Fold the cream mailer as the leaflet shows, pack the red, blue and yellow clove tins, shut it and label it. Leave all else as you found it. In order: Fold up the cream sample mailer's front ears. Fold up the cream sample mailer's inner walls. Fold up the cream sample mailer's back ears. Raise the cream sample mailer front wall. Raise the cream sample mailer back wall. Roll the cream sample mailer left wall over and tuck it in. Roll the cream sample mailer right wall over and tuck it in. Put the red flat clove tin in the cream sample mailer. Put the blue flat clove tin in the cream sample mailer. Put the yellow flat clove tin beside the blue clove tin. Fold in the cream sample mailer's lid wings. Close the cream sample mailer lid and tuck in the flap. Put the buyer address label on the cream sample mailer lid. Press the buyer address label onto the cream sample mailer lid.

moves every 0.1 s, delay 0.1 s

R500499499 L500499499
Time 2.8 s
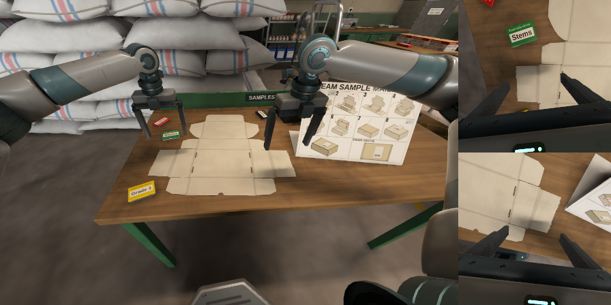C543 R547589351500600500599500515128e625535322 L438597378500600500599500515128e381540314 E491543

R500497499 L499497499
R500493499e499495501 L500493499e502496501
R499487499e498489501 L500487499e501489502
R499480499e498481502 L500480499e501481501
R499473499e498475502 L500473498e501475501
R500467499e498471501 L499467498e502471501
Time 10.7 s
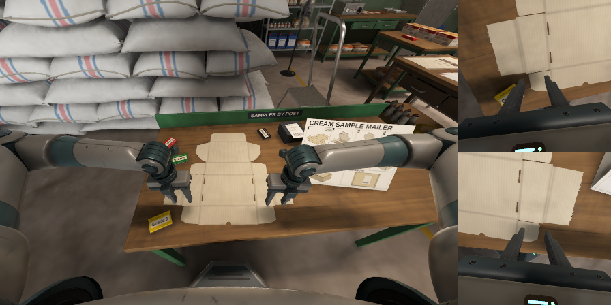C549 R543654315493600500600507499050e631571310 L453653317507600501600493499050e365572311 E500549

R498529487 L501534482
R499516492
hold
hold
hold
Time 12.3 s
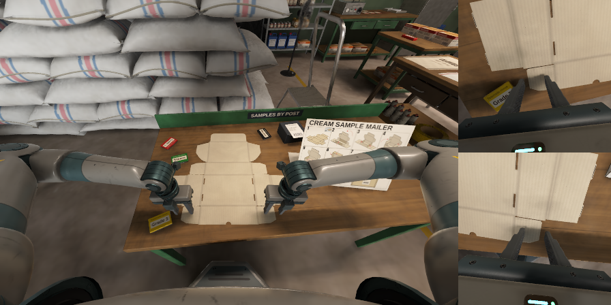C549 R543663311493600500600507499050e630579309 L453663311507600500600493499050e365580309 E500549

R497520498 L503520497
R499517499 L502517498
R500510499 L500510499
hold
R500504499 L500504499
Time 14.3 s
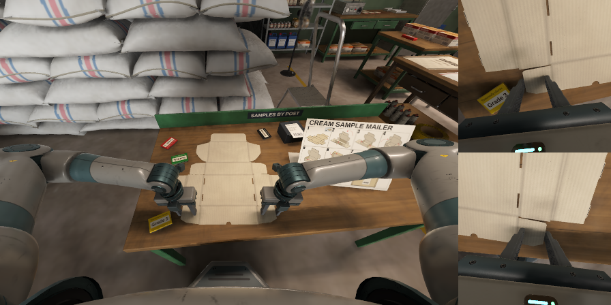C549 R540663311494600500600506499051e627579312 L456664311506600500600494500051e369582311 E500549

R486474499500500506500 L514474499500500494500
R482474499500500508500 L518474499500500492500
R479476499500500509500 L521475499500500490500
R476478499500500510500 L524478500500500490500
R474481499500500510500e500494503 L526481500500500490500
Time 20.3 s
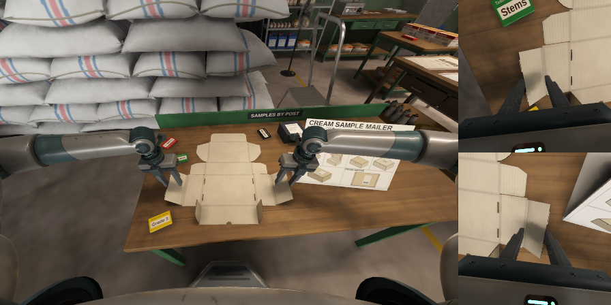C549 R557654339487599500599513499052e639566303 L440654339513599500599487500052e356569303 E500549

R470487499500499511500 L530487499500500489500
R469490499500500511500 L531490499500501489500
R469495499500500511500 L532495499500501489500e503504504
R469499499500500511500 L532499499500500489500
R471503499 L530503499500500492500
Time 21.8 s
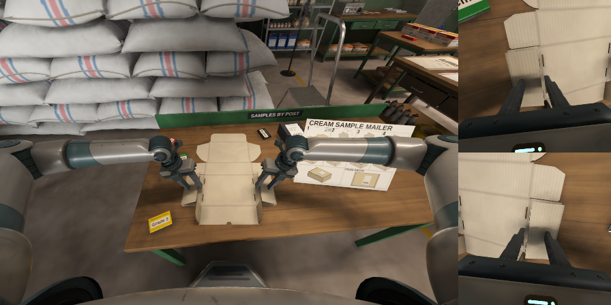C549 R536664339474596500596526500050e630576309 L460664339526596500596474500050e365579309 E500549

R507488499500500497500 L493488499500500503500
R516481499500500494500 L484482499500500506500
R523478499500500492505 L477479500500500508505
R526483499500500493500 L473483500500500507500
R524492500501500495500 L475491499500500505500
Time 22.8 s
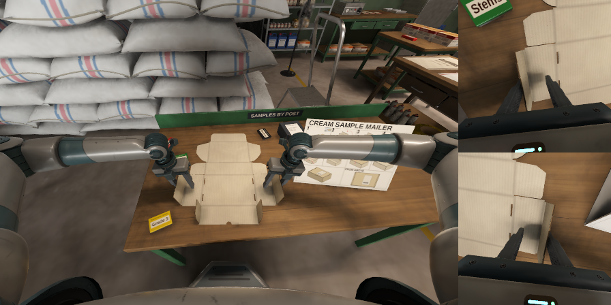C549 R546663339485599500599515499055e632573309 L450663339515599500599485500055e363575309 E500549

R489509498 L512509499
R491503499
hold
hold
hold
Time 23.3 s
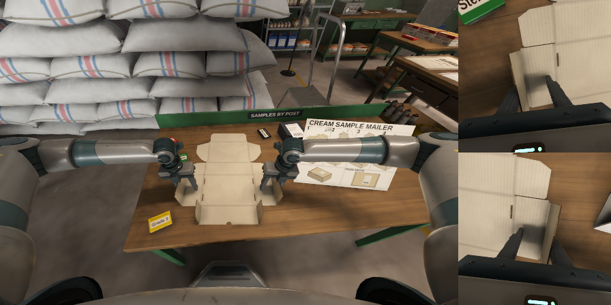C549 R544667339488599500599512499057e628575311 L453667339512599500599488500056e367578311 E500549

L505500499
R495499499
R495495499 L505496499
R494491499 L505492499
R493485499 L506485499
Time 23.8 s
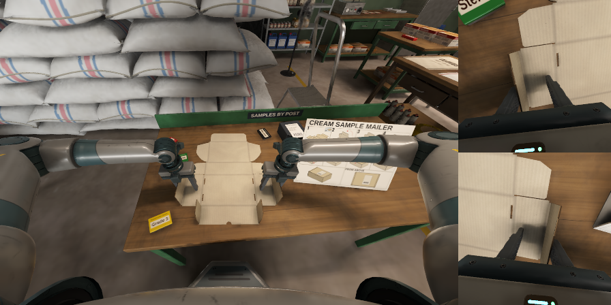C549 R544667339488599500599512499057e628575312 L453667339512599500599488500057e368578312 E500549

R492480499 L508480498
R490477499 L510477498
R488476499 L512476498
R486477499 L514478499
R486480499 L515480499
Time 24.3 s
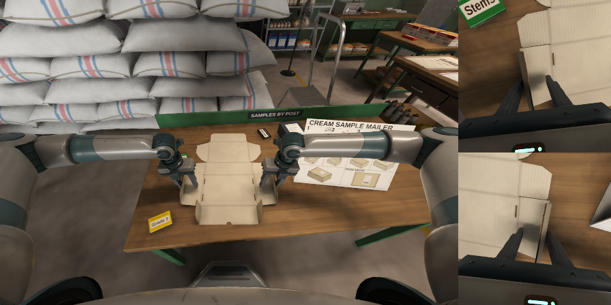C549 R542660339489599500599511499057e628571313 L454660339512599500599488500057e368574313 E500549

R488487499
R494493499 L507492499
R510498499 L490497499e489495491
R525500502 L475499502e479493482
R528500518 L472500518e483492486
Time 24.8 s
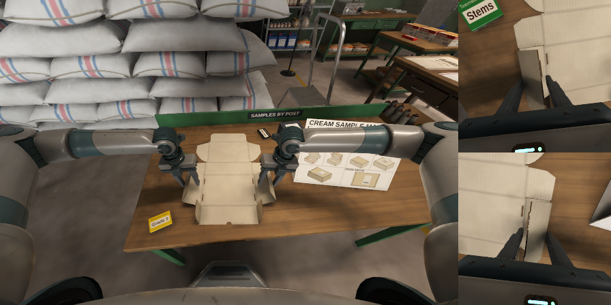C549 R540655339488599500599512500055e627570314 L456656339512599500599488500055e369573314 E500549

R521500535 L479500535
R510501551500500500500e488495512 L489502551500500500500
R503504558500500498500e477497521 L496505558500500502500
R498509555500500497500e469500526 L501510555500500503500
R494514547501500496495 L506514547501500504495
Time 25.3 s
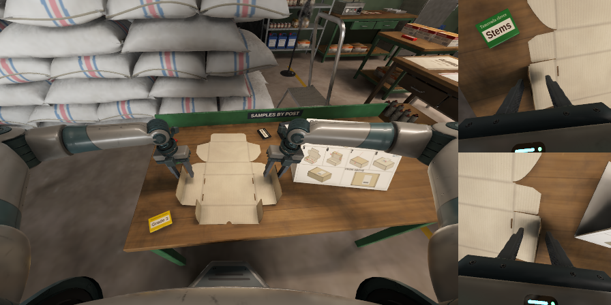C549 R548656352487599500599513500055e629568313 L449657353513599499599487500055e367571313 E500549

R489521534501500495500 L511521534501500505500
R486525522501500495500 L514525522501500505500
R488521511 L512520512
L507512505
hold
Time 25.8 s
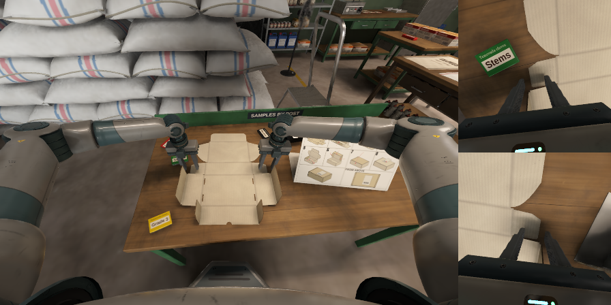C549 R544665366493600499600507500050e617572321 L453665366507600499600493500050e379574321 E500549

hold
hold
hold
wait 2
R498505500 L503504499
R495509500 L506509499
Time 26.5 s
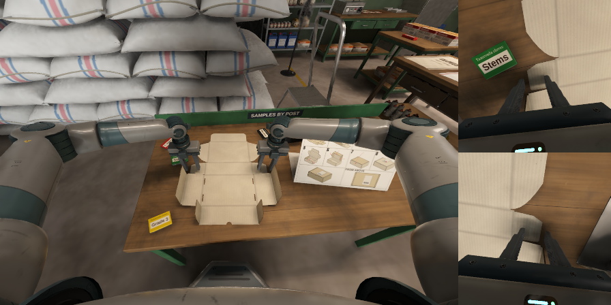C549 R543666366493600500600507500050e616572322 L453666367507600500600493500050e380575322 E500549

R493510500 L508509499
R493506500 L508506500
R493502499 L507501500
R493500499 L508501500
R494500499 L507500500
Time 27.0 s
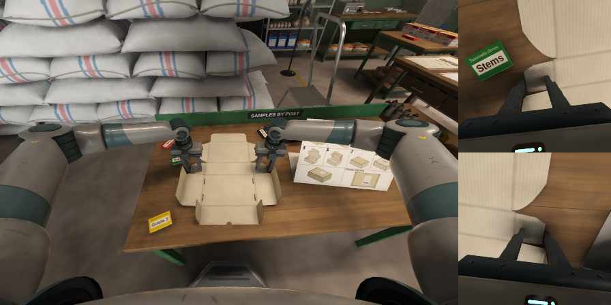C549 R541668367494600500600506499050e614574323 L455668367506600500600494500050e382577323 E500549

R496499499
R498497499 L504497499
R499493499 L503494499
R498488499 L503489499
R496483499 L503483499
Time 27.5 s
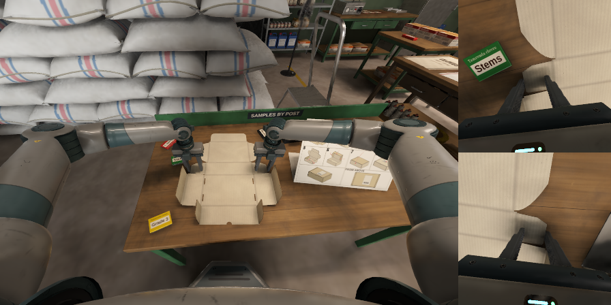C549 R541668366494600500600506499051e613574323 L456668367506600500600494500051e383577323 E500549

R494479499 L505479499e500489503
R492477499500500502500 L508476499500500498500e501487504
R489474499500499504500 L512475499500500496500
R486474499500499507500e503490500 L515474499500500494500
R482474499500500508500e503490500 L518474499500500492500
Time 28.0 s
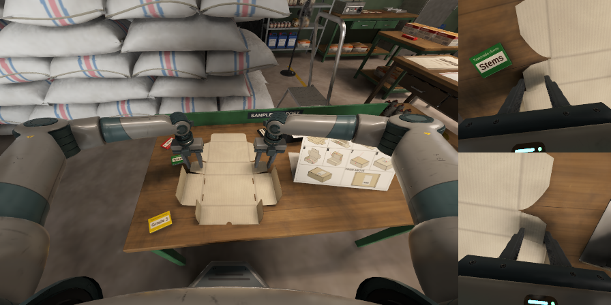C549 R539661367493600500600507500051e614571323 L458661367507600500600493500051e382573324 E500549

R479476499500500509500 L521475499500500491500
R476478499500500510500 L525478499500500490500
R474481499500500510500 L526481499500500490500
R472485499500500510500 L528485499500500490500
R471488499500500510500 L529489499500500490500
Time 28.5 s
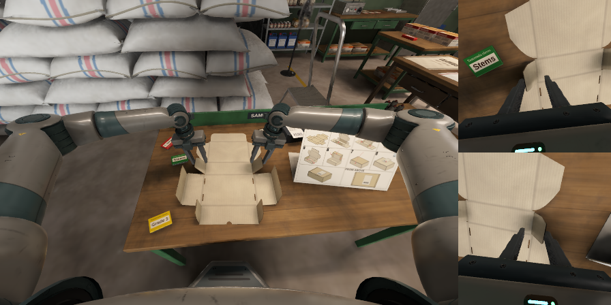C549 R532651367483599500599517500051e615568324 L465651367517599500599483500050e381570324 E500549

R470492499500500510500 L530493499501500490500
R470497499500500510500 L530497499500500490500
R471501499 L530501499
R474506499 L527506499500500495500
R480514499 L520514499
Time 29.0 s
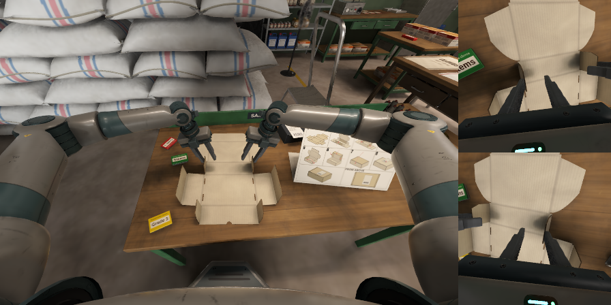C549 R520648367471596500596529500050e611570325 L477648367529596500596471500050e385573326 E500549

R487522499e488512504 L512523499e511512503
R496532499500500499500 L504533499500500502500
R499534499501500497500 L501535499500500503500
R500534498501500496500 L500534498500500504500
R500532498500500496500 L500531498500500504500
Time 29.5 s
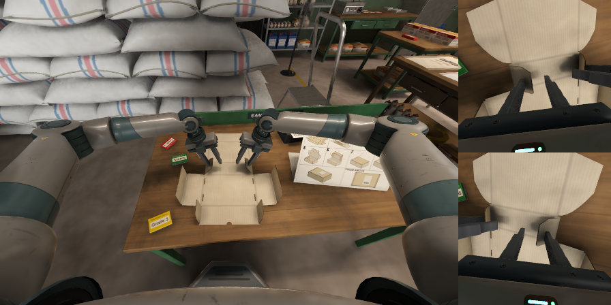C549 R516657367471596500596529500050e608575326 L481657367529596500596471501050e388577326 E500549

R499523499 L500522499
R500512499 L500511499
R503496500501500499500 L498496499501500501500
R508484500501500497500 L493485499501500503500
R516477500501500494500 L484478499500500506500
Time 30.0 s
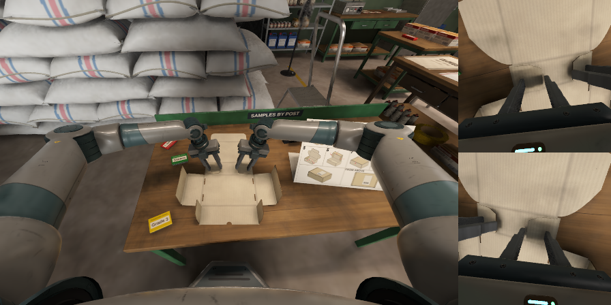C549 R515665366474597500597526500050e605579326 L481665367526597500597474500050e391581327 E500549

R524474498500499491500e506475503 L475476498500500508500
R535468490500497492500 L467481489
R541462482500495492500 L463488477500500502500e467488484
R537458472501490490500 L470495461500500502500
R527460467501485487500 L482499449500500505500
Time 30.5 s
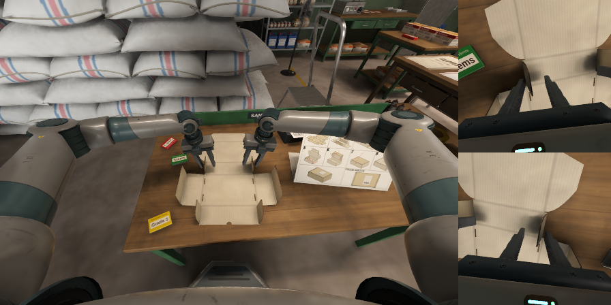C549 R527653363484599500599516503050e613566324 L470657363519598500598481500050e382574323 E500549

R516466466502481487500 L493502442500501508500
R510473469503478488500 L498504440499501510496
R505480472503476491500 L500505440499500510500e507503504
R502485474504474494520 L501505439499500509500e510504505
R500489476504474496500 L501506439500500508500
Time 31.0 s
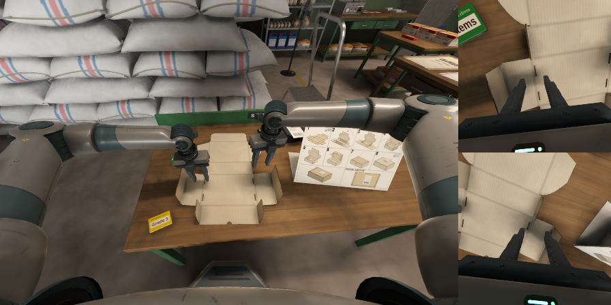C549 R533641352500600502595500530051e613557325 L467659341508600500600492500046e381575323 E500549

R499490477504474498500 L501506439500500506500
R498492478503474498500 L502506439502500503500
R498493478503474499500e501492499 L502505439503500500500
R498493478503474499500 L502505440505500497500
R498493479504476499500 L502504443505500495500
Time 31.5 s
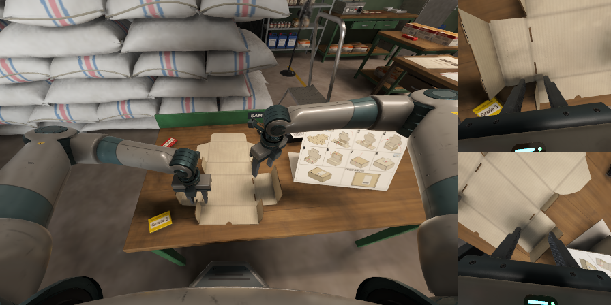C549 R532638343501600508578495562070e614554325 L468661317503600503600497500046e382581322 E500549

R499494485503482499500 L502503458
R499496491
hold
hold
hold
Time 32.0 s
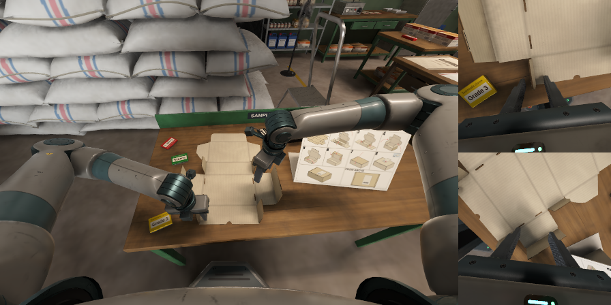C549 R532636339500599511565492576070e615553325 L468662305507600507600493500046e382587320 E500549

hold
hold
hold
R500499498 L500500498
hold
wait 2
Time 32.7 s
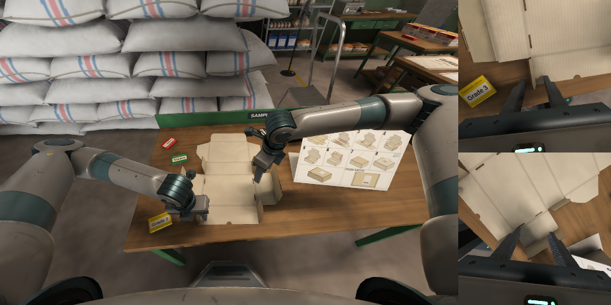C549 R532636339500599511565492575070e615553325 L468662305507600507600493500046e382587319 E500549

hold
R499500497501496499518 L501499499500500502460e506498505
R499500494502492499500 L501499500500500504460e512497509
R498500492502489498500 L501499500500500505475e517496511
R499499491503488498500 L501499500500500506500
R498499492503487497500
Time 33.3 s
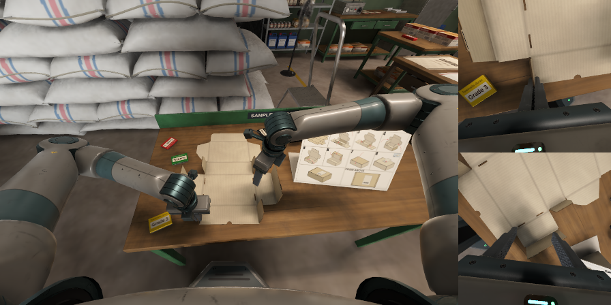C549 R532636337500599512560490579088e615553325 L468662305504600507600496500002e385587322 E500549

R498499492503487498500 L500499499499500503500
R498499492502487498500 L500497501493500502500
R498499491502488498500 L500494502486500501500
R498499491503488498500 L500491504480500501500
R498500492503488497500 L500491506477500501500
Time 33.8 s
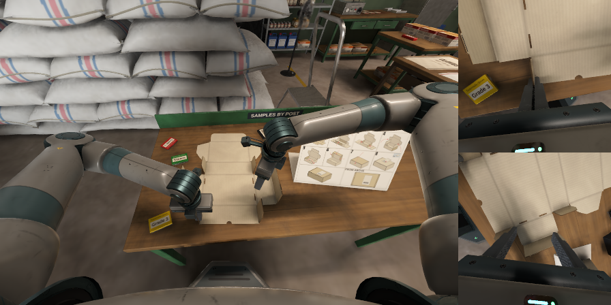C549 R531636335501599516545486588088e613552326 L469662305499600501600501500002e388585324 E500549

R498500492503488497500 L500491507476500502500
R497500492502487497500 L501492507475500502500
R497500492502487498500 L501493508475500501500
R498499492502487498500 L501493508475500501500
R498499492503488498500 L501495509475500501500
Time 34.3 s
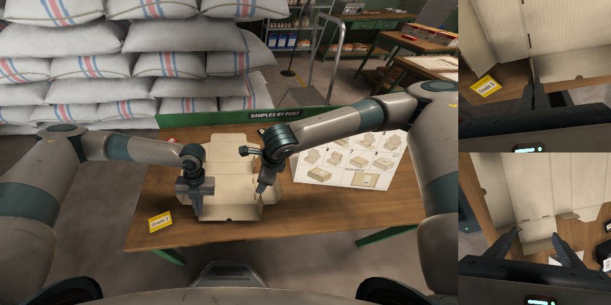C549 R530636332502598520529481594088e611552327 L469658308496595470600504498002e388579326 E500549

R498499492503488498500 L501496510475500501500
R498500492503488498500 L500497510475501501500
R498500492503487498500 L500498510476501501500
R498500492502487497500e496495503 L500499510476501501500
R498500492502488498500 L500500511476500501500
